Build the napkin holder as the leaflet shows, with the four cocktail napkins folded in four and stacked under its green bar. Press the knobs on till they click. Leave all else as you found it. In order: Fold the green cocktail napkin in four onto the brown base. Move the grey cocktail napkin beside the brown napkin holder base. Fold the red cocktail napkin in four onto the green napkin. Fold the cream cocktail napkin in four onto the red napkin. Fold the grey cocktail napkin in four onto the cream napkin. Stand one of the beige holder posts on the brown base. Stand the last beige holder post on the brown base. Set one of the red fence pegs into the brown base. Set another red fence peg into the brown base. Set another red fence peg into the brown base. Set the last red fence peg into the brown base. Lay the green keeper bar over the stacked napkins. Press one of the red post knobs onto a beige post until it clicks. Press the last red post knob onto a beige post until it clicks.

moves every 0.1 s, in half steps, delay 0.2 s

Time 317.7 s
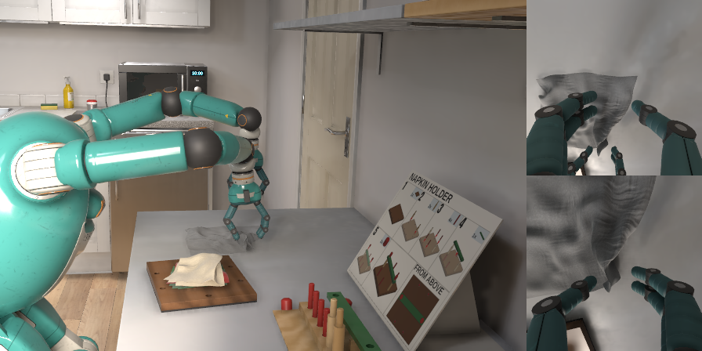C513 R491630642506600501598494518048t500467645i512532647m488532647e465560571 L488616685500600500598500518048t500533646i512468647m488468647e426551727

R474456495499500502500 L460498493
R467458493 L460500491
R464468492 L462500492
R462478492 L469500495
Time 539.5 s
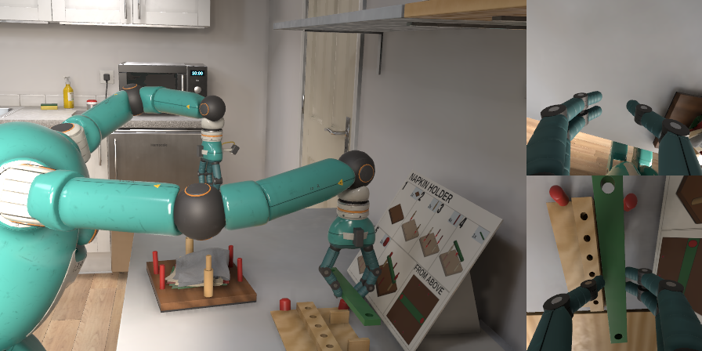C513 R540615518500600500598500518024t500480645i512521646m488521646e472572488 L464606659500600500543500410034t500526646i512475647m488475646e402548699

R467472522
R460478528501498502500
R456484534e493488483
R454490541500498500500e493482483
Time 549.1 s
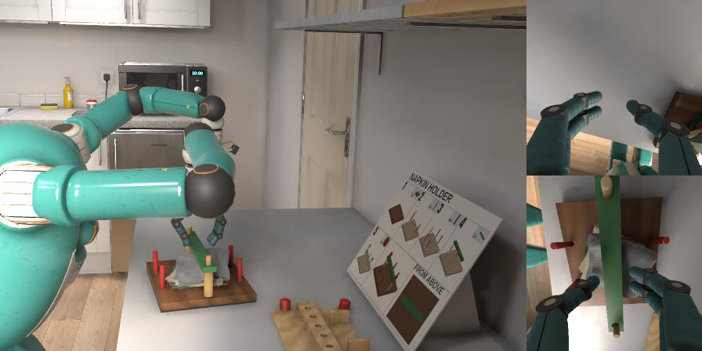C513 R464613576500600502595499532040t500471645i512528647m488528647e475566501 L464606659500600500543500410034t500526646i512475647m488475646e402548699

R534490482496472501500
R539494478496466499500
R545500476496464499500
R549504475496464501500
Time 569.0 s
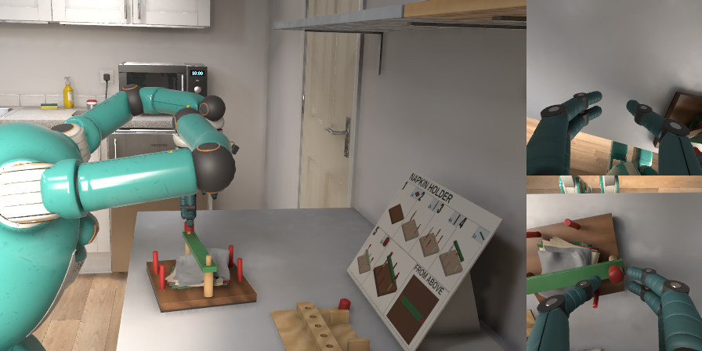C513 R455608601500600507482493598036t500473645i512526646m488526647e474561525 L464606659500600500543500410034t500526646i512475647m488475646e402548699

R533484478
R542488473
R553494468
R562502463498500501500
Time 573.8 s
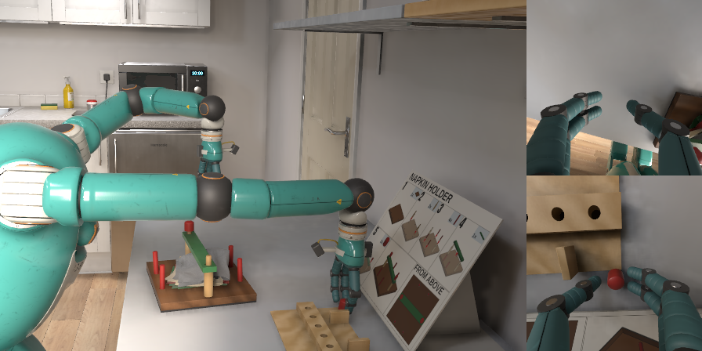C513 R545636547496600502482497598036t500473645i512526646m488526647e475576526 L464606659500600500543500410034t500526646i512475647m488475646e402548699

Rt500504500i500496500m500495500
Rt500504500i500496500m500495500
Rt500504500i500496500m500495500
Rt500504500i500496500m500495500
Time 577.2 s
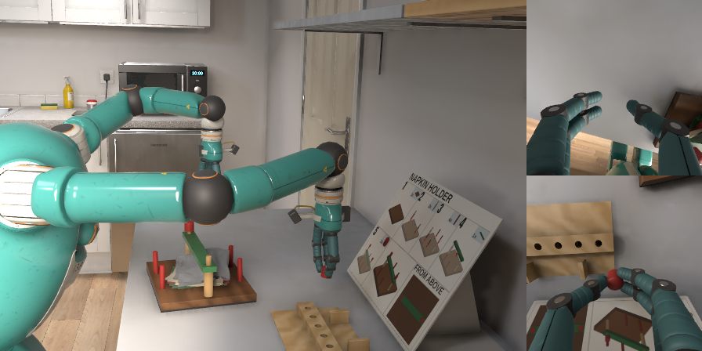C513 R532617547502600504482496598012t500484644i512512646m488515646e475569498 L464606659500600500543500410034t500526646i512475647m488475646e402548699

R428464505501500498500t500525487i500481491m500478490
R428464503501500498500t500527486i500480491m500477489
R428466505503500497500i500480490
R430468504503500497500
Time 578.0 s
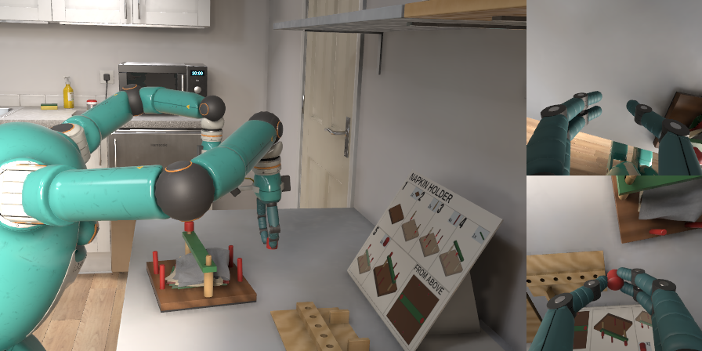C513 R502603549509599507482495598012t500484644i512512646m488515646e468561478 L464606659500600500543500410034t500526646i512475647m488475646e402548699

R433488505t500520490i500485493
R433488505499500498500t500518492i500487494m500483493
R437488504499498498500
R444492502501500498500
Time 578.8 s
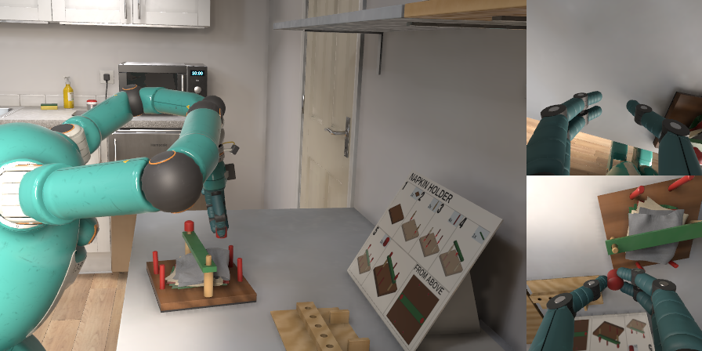C513 R475598550513599508482495598012t500484645i512512646m488515646e464556472 L463606659500600500543500410034t500526646i512475647m488475646e402548699

R481508499
R481506499
hold
R496500501
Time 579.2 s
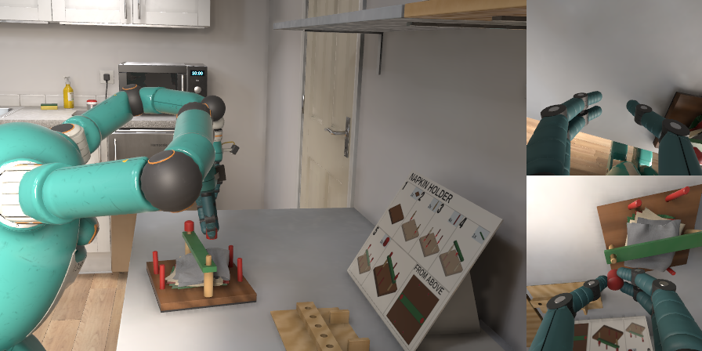C513 R471600550513599508482495598012t500484645i512512646m488515646e464556472 L464606659500600500543500410034t500526646i512475647m488475646e402548699

hold
hold
R500512500
R500522500498498501500
R500528500
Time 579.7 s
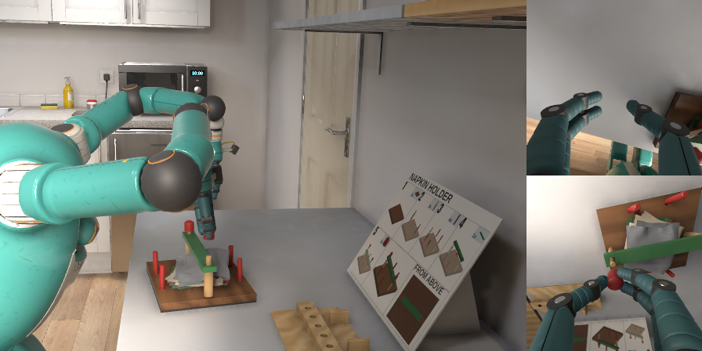C513 R470600551513599508482495598012t500484645i512512646m488515646e464556472 L464606659500600500543500410034t500526646i512475647m488475646e402548699

R500526500
R499522498
R500514500
R500512500
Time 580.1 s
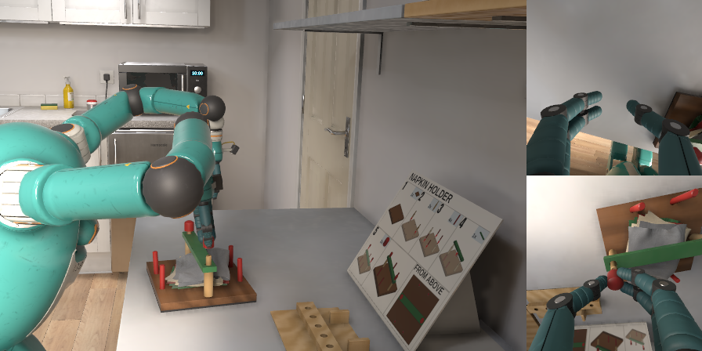C513 R470605550512599507482496598012t500484645i512512646m488515646e464558472 L464606659500600500543500410034t500526646i512475647m488475646e402548699

R500512500
hold
hold
hold
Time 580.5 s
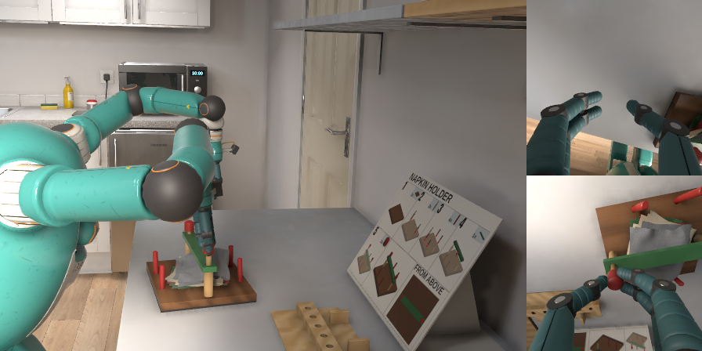C513 R470608550512599507482496598012t500484645i512512646m488515646e464560472 L464606659500600500543500410034t500526646i512475647m488475646e402548699

R500502500t500522489i500484492m500479490
R501504502t500523489i500483492
R501504502t500523488
R500504500m500478490
R500504500
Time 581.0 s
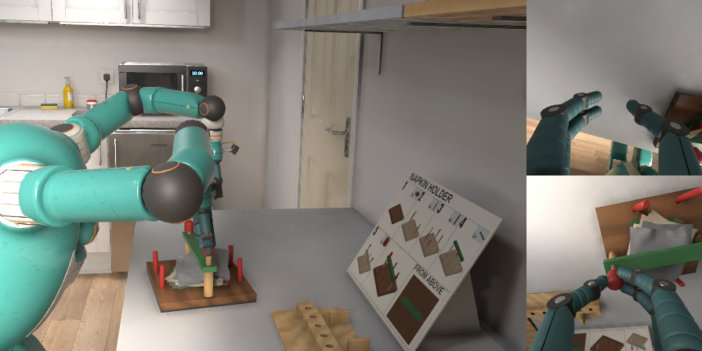C513 R470609550512599507482496598012t500484645i512512645m488515646e464560472 L464606659500600500543500410034t500526646i512475647m488475646e402548699

R500506500
R500506500
R500504500
R500504500
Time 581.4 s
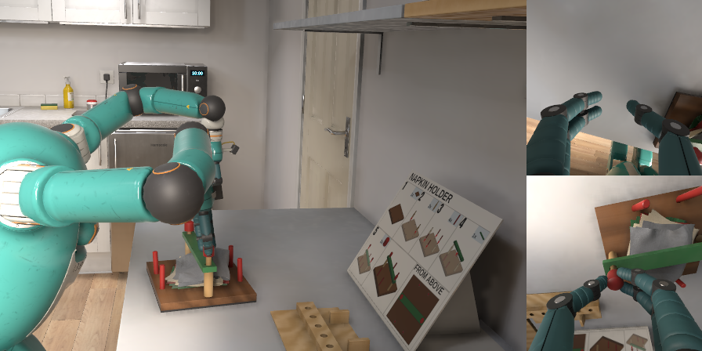C513 R470609551512599507482496598012t500484644i512512646m488515646e464561472 L464606659500600500543500410034t500526646i512475647m488475646e402548699

R500506500
R500506500
R500506500
R500506500
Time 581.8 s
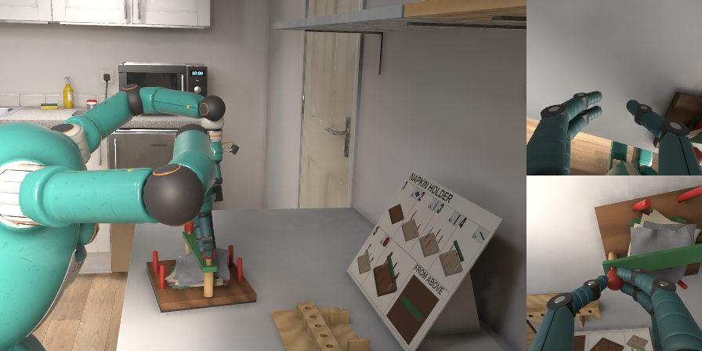C513 R470611551512599507482496598012t500484644i512512646m488515646e464562472 L464606659500600500543500410034t500526646i512475647m488475646e402548699

R500506500
hold
hold
hold
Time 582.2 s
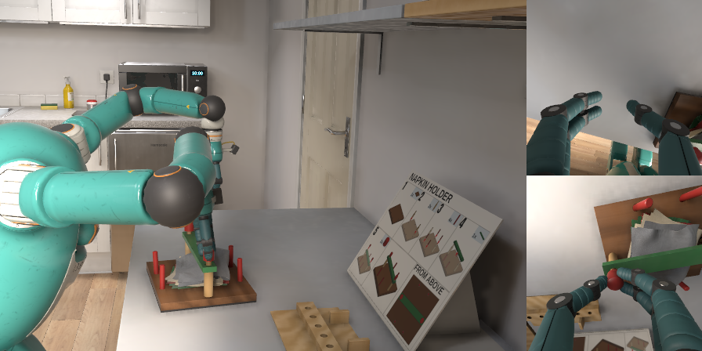C513 R470612551512599507482495598012t500484644i512512646m488515646e465562472 L464606659500600500543500410034t500526646i512475647m488475646e402548699

R500502500
R500504500
R500506500
R500508500t500526486i500480490m500475487
Rt500529483i500477488m500473485
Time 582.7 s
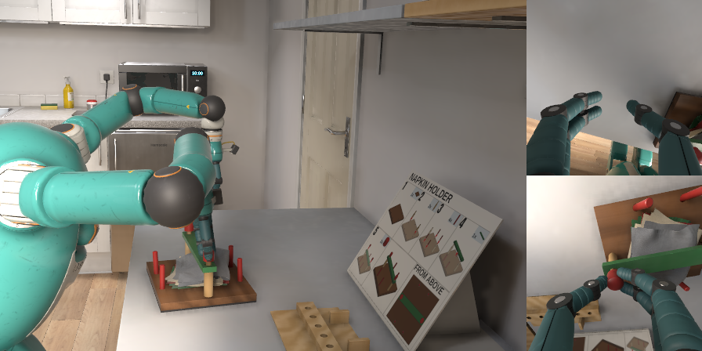C513 R470612551513599507482495598012t500484644i512512645m488515646e465562472 L463606659500600500543500410034t500526646i512475647m488475646e402548699

R501510498t500532480i500475486m500470483
R501512498t500532481
R499514498
R500516500
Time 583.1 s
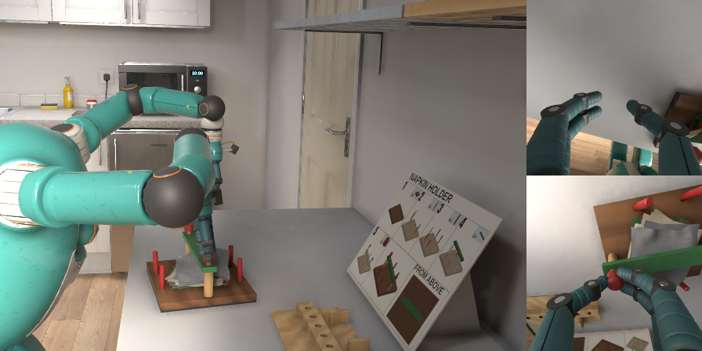C513 R471612551513599507482495598011t500485644i512512645m488515645e465562472 L463606659500600500543500410034t500526646i512475647m488475646e402548699

R502516499498500501500
R501518498
R499520498
R499522498t500533479i500474486m500473486
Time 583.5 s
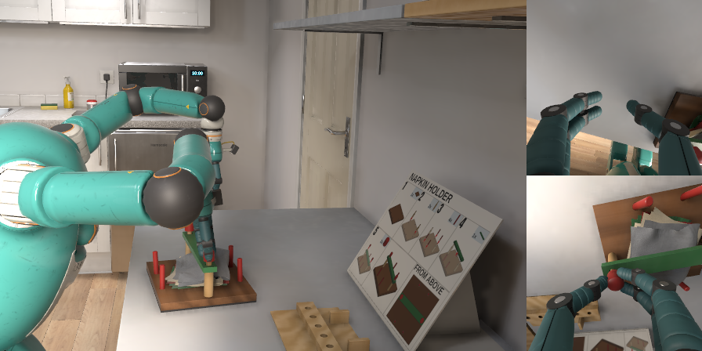C513 R471613551513599507481495598011t500485644i512512645m488515645e465563472 L463606659500600500543500410034t500526646i512475647m488475646e402548699

R501522498
hold
hold
R501518496
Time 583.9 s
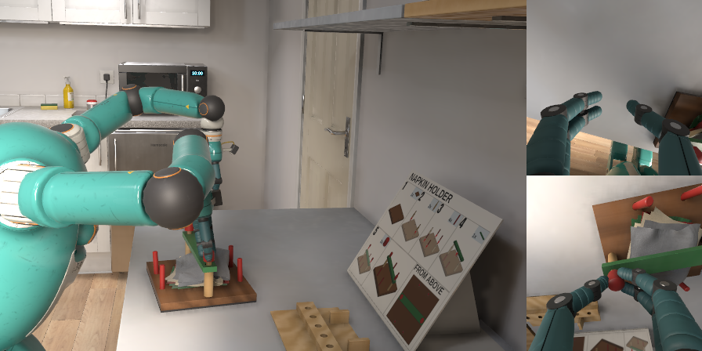C513 R471613551513599507481495598011t500486643i512513645m488516645e465563472 L463606659500600500543500410034t500526646i512475647m488475646e402548699

R499512496
R499508496
R501504498
R501500498
R502496499
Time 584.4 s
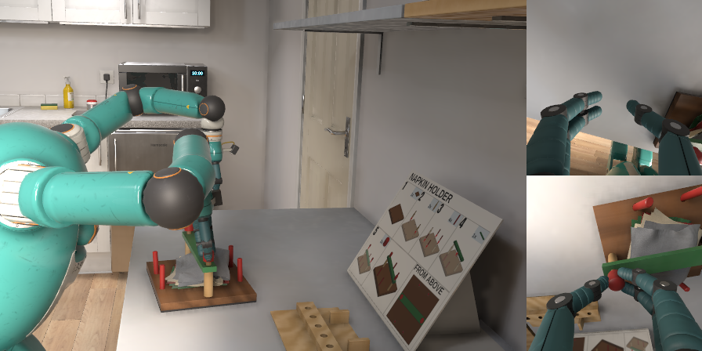C513 R470613551513599507482495598011t500486643i512513645m488516646e465563472 L463606659500600500543500410034t500526646i512475647m488475646e402548699

R500494500
R500492500t500527485i500477489m500475489
Rt500522489i500481492m500479492
hold
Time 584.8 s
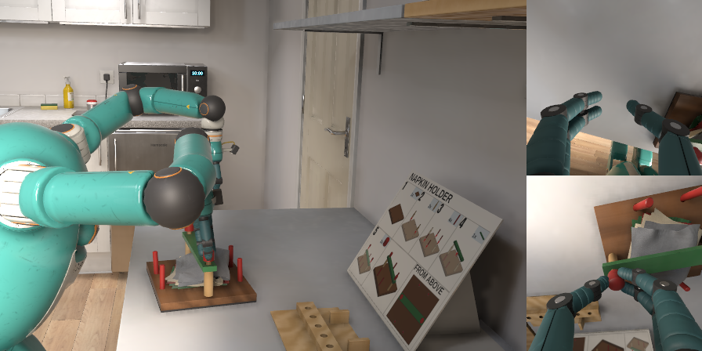C513 R470612551512599507482496598011t500486643i512513646m488516646e465562472 L464606659500600500543500410034t500526646i512475647m488475646e402548699

Rm500479491
hold
hold
R500504500
R500506500
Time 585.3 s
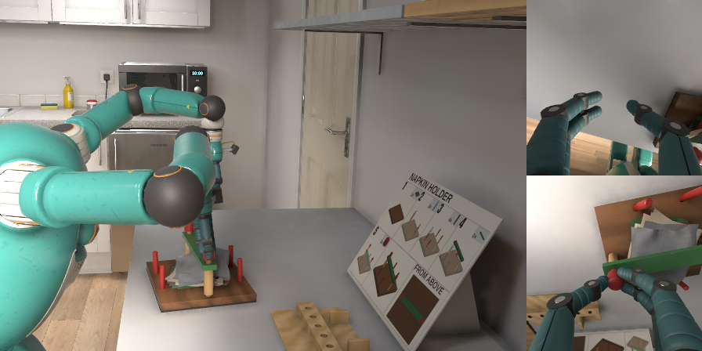C513 R470611551513599507482496598012t500485644i512513646m488516646e465562472 L464606659500600500543500410034t500526646i512475647m488475646e402548699

R500506500
R500506500
R500506500
R499506498t500525487i500480491m500478490
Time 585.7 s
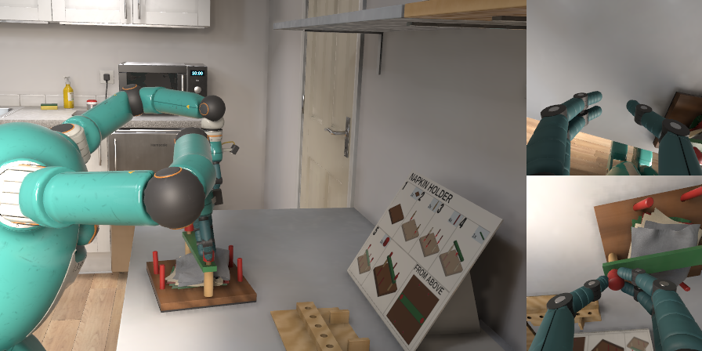C513 R471612551513599507482496598012t500485644i512513646m488516646e465563472 L464606659500600500543500410034t500526646i512475647m488475646e402548699

Rt500528484i500478489m500475488
R499504498t500531481i500475487m500473486
R500502500t500532480i500474486m500471486
R502500499
hold
Rt500530482i500475487m500473487
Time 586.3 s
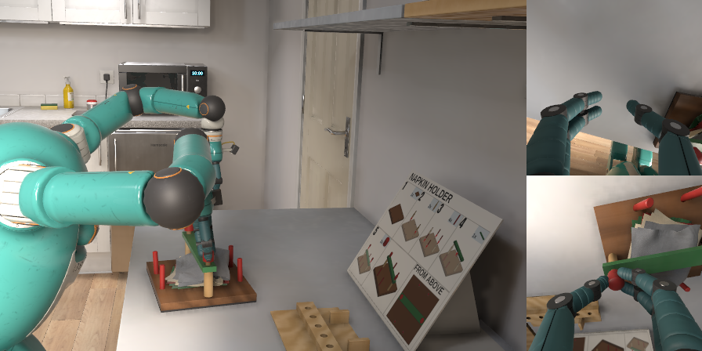C513 R470612551513599507482496598011t500486643i512513646m488515646e465563472 L464606659500600500543500410034t500526646i512475647m488475646e402548699

Rt500525486i500480490m500478490
Rt500523488i500482491m500480491
hold
Ri500482492
hold
R500502500
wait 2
Rt500512495i500491496m500489496
Rt500499500i500499500m500499500
Rt500499500i500501500m500501500
Rt500498500i500503500m500503500
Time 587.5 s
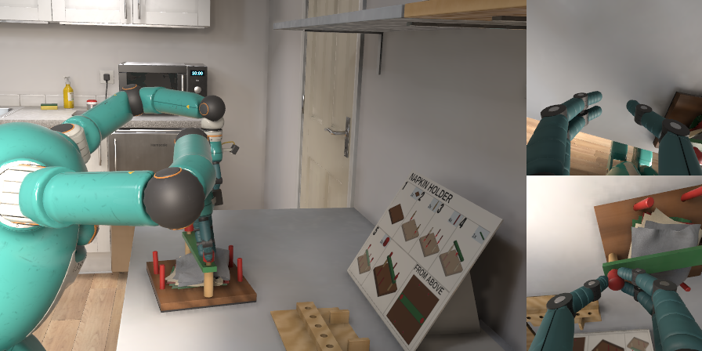C513 R471612551513599507482496598014t500484644i512513646m488516646e465563472 L464606659500600500543500410034t500526646i512475647m488475646e402548699

Rt500498500i500504500m500504500
Rt500492500i500511500m500508500
Rt500486501i500515501m500511500
Rt500490501
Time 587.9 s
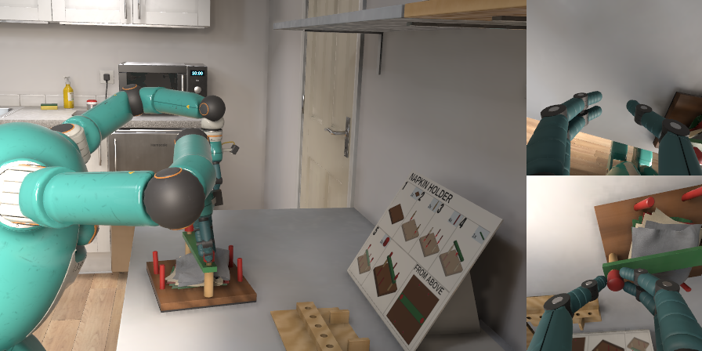C513 R471613550513599507482496598023t500480644i512518646m488521646e465563472 L464606659500600500543500410034t500526646i512475647m488475646e402548699

hold
hold
Rt500499500i500501500
hold
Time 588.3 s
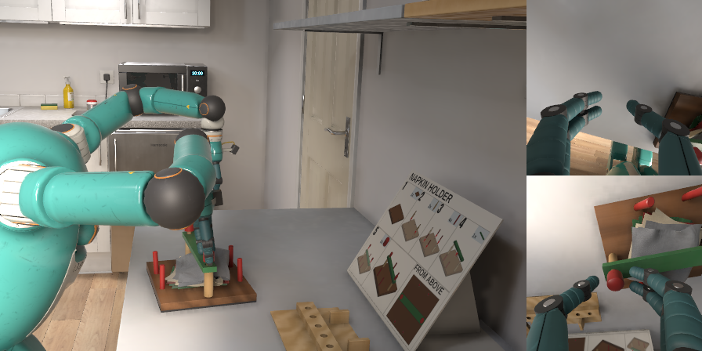C513 R471613551513599507482496598043t500470645i512530647m488530646e465563472 L464606659500600500543500410034t500526646i512475647m488475646e402548699

hold
R500486500t500491500i500508500m500508500
R499472498t500483500i500517500m500517500e498480499
R501464496t500476500i500524500m500524500e493476498
R502464493t500474500i500526500m500526500
R504464484t500472500i500527500m500527500
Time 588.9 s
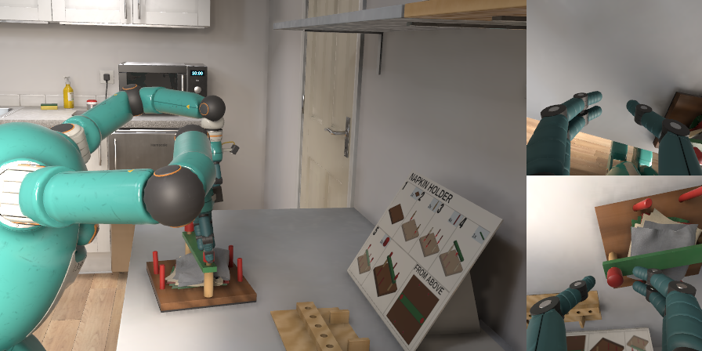C513 R470610550513599507482496598059t500461645i512537647m488537647e464561472 L464606659500600500543500410034t500526646i512475647m488475646e402548699

R506460477t500480500i500520500m500520500
R509462466i500511499
R514466456
R519476444499502502500m500501500
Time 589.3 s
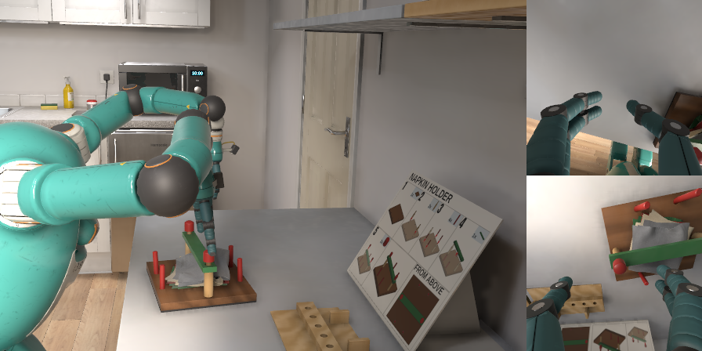C513 R471602547513599507482496598125t500428646i512570647m488570647e462557469 L464606659500600500543500410034t500526646i512475647m488475646e402548699

R522484435495502506500
R526490426496500507500
R529494421496500507500
R528494419495500506500
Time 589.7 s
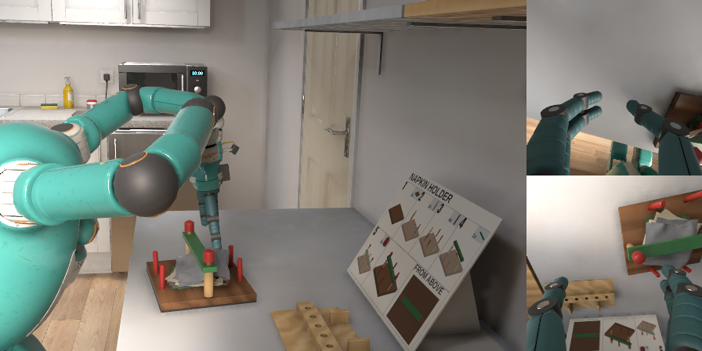C513 R475596536511599506482496598126t500425646i512574647m488574647e455555461 L464606659500600500543500410034t500526646i512475647m488475646e402548699

R528496419495500506500
R528496419496500507500
R530496418496500507500
R530496418493500506500
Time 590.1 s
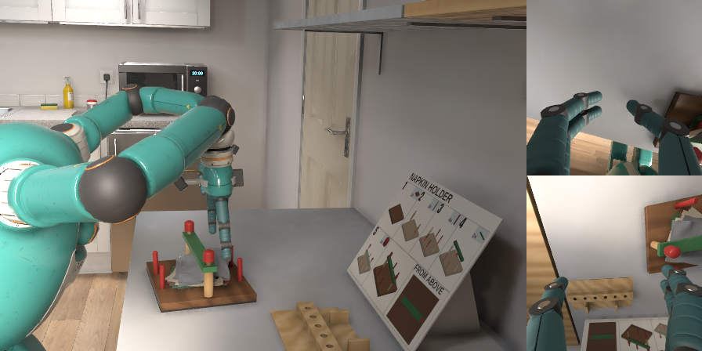C513 R481594516505600503482498598126t500425646i512574647m488574647e443554450 L464606659500600500543500410034t500526646i512475647m488475646e402548699

R528496425493500506500
R517496453
hold
hold
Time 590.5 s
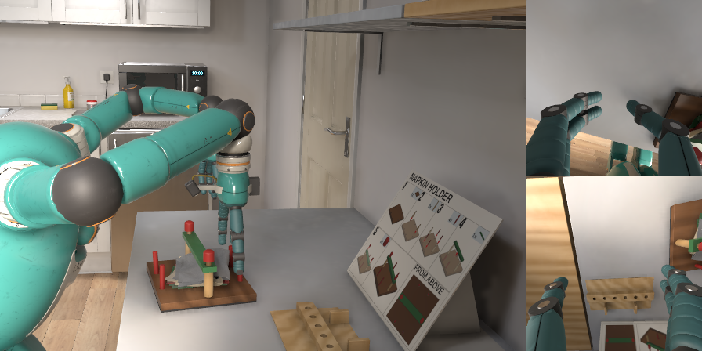C513 R487594500500600500482500598126t500425646i512574647m488574647e438554446 L464606659500600500543500410034t500526646i512475647m488475646e402548699

hold
hold
hold
hold
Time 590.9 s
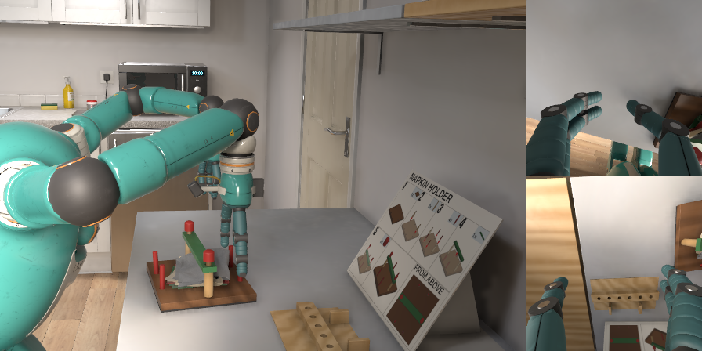C513 R488593499500600500482500598126t500425646i512574647m488574647e438554446 L464606659500600500543500410034t500526646i512475647m488475646e402548699

R501500502
hold
hold
hold
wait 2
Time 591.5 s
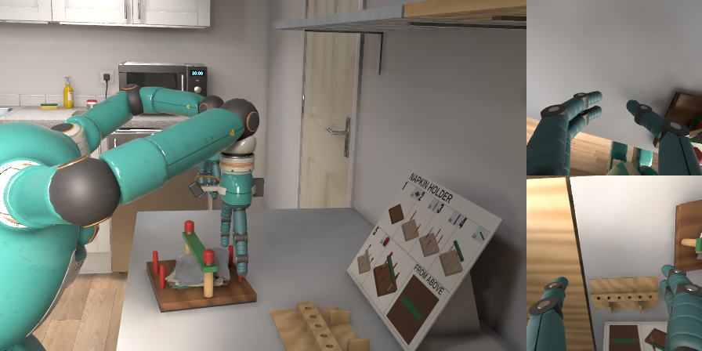C513 R488593499500600500482500598126t500425646i512574647m488574647e438554446 L464606659500600500543500410034t500526646i512475647m488475646e402548699

hold
hold
hold
hold
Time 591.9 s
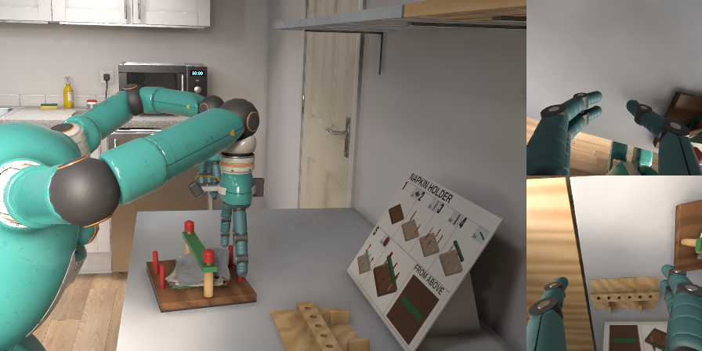C513 R488593499500600500482500598126t500425646i512574647m488574647e438554446 L464606659500600500543500410034t500526646i512475647m488475646e402548699

hold
hold
hold
hold
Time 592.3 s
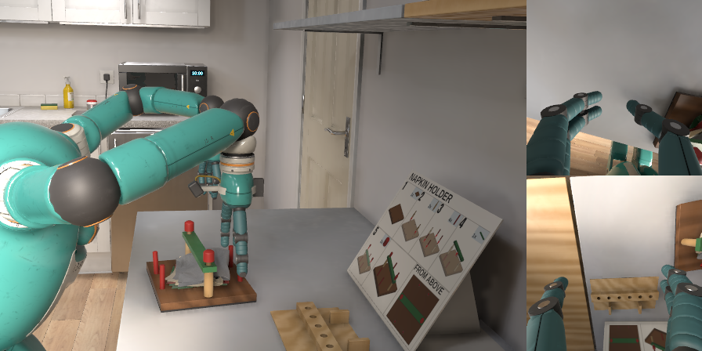C513 R488593499500600500482500598126t500425646i512574647m488574647e438554446 L464606659500600500543500410034t500526646i512475647m488475646e402548699

done
